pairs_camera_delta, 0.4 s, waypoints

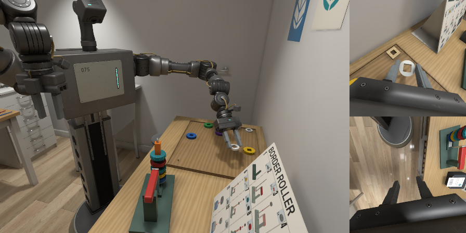R -365 -6 571, -1 92 40, 100 4 -6, 45. L 256 121 832, 22 90 -37, -95 11 -28, 40. Camera 1377, 1 -92 -40

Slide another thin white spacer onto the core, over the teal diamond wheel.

R: position x=+0 y=+0 z=+0 | L: position x=-135 y=-44 z=-75 rotation rx=-0.3 ry=+11.2 rz=+5.1 grip=-10
